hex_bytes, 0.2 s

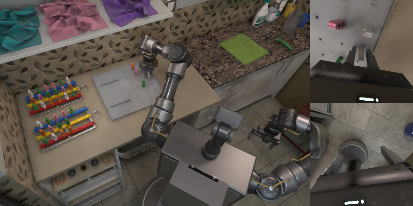R 640 1095 539, 0 100 0, 88 0 -47, 110. L 17 1084 1002, 0 100 0, 89 0 46, 30. Base. Camera 1977, 4 81 58, 100 -6 0

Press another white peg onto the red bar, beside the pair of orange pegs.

800800800800800800000803804807800800800FFF800800800
